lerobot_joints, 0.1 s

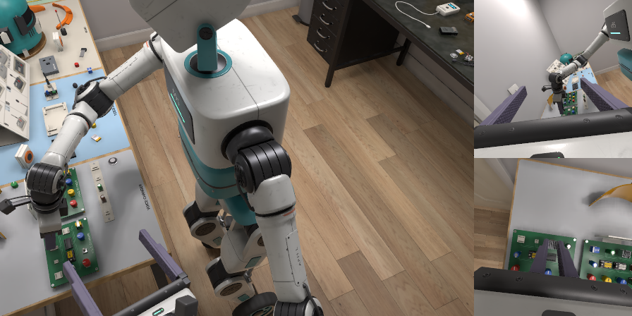R joints 60 5 -68 77 -139 92 61, 545 10 840, 28 -1 -96, 1 -100 1, 21. L joints 1 48 38 110 -47 88 -66, 368 291 1171, 29 -95 -7, -91 -26 -32, 128. Torso joints 371. Base. Camera 294 647 1814, -26 -57 -78, -92 40 2
{"right_j1.pos": 60.3, "right_j2.pos": 4.5, "right_j3.pos": -67.9, "right_j4.pos": 76.8, "right_j5.pos": -138.5, "right_j6.pos": 92.5, "right_j7.pos": 61.2, "right_grip.pos": 16, "left_j1.pos": 1.1, "left_j2.pos": 47.9, "left_j3.pos": 38.2, "left_j4.pos": 109.9, "left_j5.pos": -46.6, "left_j6.pos": 88.1, "left_j7.pos": -65.8, "left_grip.pos": 100, "t1.pos": 371.2, "forward.pos": 0.0, "left.pos": 0.0, "turn_left.pos": 0.0}

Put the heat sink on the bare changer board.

{"right_j1.pos": 59.0, "right_j2.pos": 4.6, "right_j3.pos": -68.5, "right_j4.pos": 76.1, "right_j5.pos": -139.5, "right_j6.pos": 90.3, "right_j7.pos": 61.1, "right_grip.pos": 0, "left_j1.pos": 1.1, "left_j2.pos": 47.9, "left_j3.pos": 38.2, "left_j4.pos": 109.9, "left_j5.pos": -46.5, "left_j6.pos": 88.1, "left_j7.pos": -65.8, "left_grip.pos": 100, "t1.pos": 371.2, "forward.pos": 0.0, "left.pos": 0.0, "turn_left.pos": 0.0}
